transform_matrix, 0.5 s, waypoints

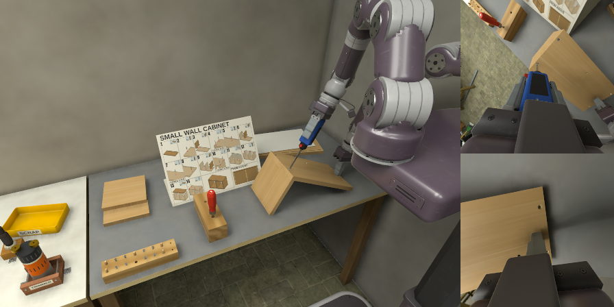R 448 -131 840, 0 25 -97, -2 -97 -25, 0. L 413 94 1115, -1 46 -89, 47 -78 -41, 46. Base. Camera -307 698 1659, 76 -31 -57, -39 -92 -2
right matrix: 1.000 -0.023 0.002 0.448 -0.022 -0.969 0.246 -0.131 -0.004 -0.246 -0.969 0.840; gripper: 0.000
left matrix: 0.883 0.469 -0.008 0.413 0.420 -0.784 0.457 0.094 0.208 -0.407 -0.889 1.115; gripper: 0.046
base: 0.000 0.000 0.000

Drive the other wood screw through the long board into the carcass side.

right matrix: 1.000 -0.017 -0.004 0.448 -0.015 -0.971 0.239 -0.130 -0.008 -0.239 -0.971 0.836
left matrix: 0.890 0.455 -0.003 0.412 0.410 -0.798 0.442 0.100 0.199 -0.394 -0.897 1.102; gripper: 0.036
